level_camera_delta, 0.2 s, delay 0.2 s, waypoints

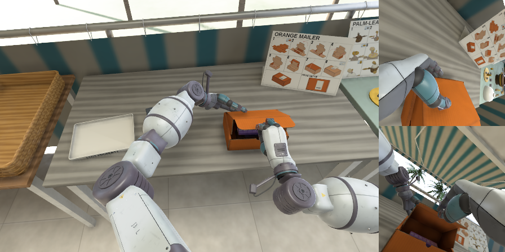R 227 605 461, -2 55 83, -1 -83 55, 0, tips 21 51 153, 30 64 155, 6 58 151. L 195 694 645, 92 25 -31, -4 -71 -70, 80, tips 21 -9 153, 30 -107 155, 7 -112 155. Base. Camera 1590, -3 78 63, 100 4 0

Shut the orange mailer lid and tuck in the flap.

R499539517509500501500t501506499i500496498m500503502 L501503498498501501485t500500500i500500500m497509500 B500500500
